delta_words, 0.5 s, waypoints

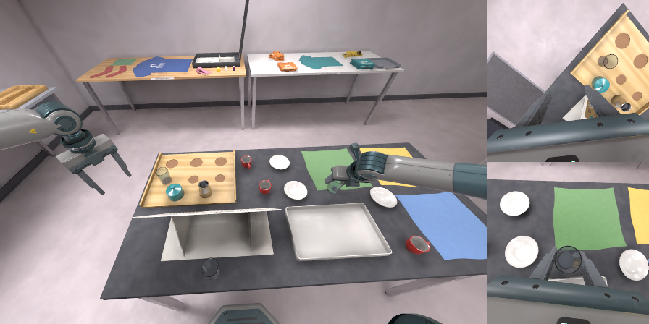R 395 625 478, 6 89 45, 99 0 -12, 55. L -465 504 391, 0 100 0, 60 0 80, 86. Base. Camera 731, -1 72 69, 100 1 0

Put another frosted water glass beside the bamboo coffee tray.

R left 98 up 53 away 28 ccw 8 close 4 L right 0 B500500500
